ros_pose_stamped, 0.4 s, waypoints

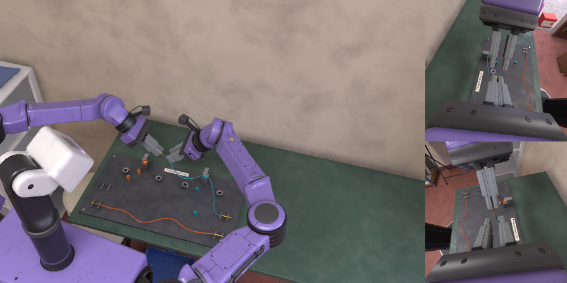R 567 -10 159, -9 70 -71, 99 12 0, 18. L 561 41 164, 9 -71 -70, -99 -12 -1, 2. Base. Camera -241 -426 1196, 65 23 -73, 37 -93 4
right_pose: {position: {x: 0.5674, y: -0.0102, z: 0.1591}, orientation: {x: -0.615, y: -0.691, z: -0.251, w: 0.286}}
right_gripper: {position: 0.0184}
left_pose: {position: {x: 0.5615, y: 0.0412, z: 0.1644}, orientation: {x: 0.689, y: -0.613, z: 0.290, w: 0.254}}
left_gripper: {position: 0.0022}
base: {forward: 0.0000, left: 0.0000, turn_left: 0.000}

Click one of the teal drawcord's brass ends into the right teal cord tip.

right_pose: {position: {x: 0.5649, y: 0.0156, z: 0.1462}, orientation: {x: -0.612, y: -0.693, z: -0.255, w: 0.283}}
left_pose: {position: {x: 0.5613, y: 0.0409, z: 0.1646}, orientation: {x: 0.689, y: -0.613, z: 0.290, w: 0.254}}
left_gripper: {position: 0.0000}
